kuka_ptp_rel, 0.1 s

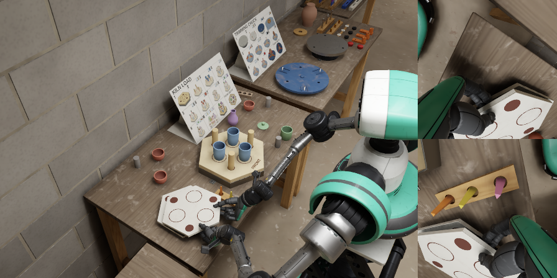R joints 60 10 -105 81 15 -47 -104, 487 120 63, 84 50 -19, -17 -9 -98, 4, tips 16 39 123, 24 58 125, 7 58 123, -10 42 56, -22 42 51. L joints 30 62 -70 105 15 -32 -126, 483 231 65, 93 -32 -20, 19 -7 98, 4, tips 15 -43 123, 23 -62 125, 6 -61 123, -10 -42 57, -22 -41 51. Torso joints 344. Base. Camera -38 897 1322, 43 -59 -68, -82 -58 -1

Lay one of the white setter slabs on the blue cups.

R: PTP_REL {A1 -1.79, A2 0.64, A3 0.58, A4 0.22, A5 -7.15, A6 0.37, A7 3.70}
R: GRIP(0.0)
R: SET_middle({middle_x -0.4, middle_y 0.2, middle_z 1.1})
R: SET_ring({ring_x -0.9, ring_y 1.1, ring_z -0.9})
L: PTP_REL {A1 -4.91, A2 -0.71, A3 4.32, A4 -0.39, A5 -9.07, A6 2.61, A7 5.64}
L: GRIP(0.0)
